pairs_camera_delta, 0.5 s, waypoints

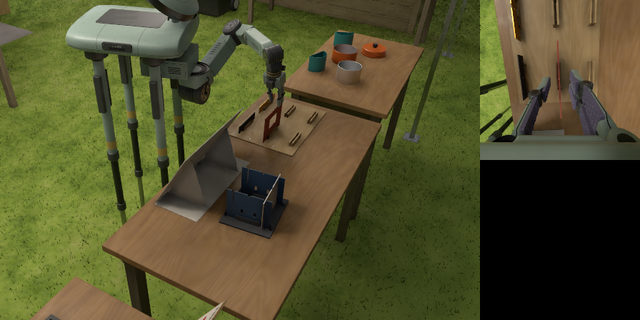R 159 -270 2029, 10 65 76, 85 33 -40, 34. Base. Camera 1183, 3 -80 -60

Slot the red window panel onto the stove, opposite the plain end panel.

position x=+0 y=+7 z=+14 rotation rx=+0.3 ry=-2.1 rz=-1.3 | base forward=+0 left=+0 turn_left=+0.0
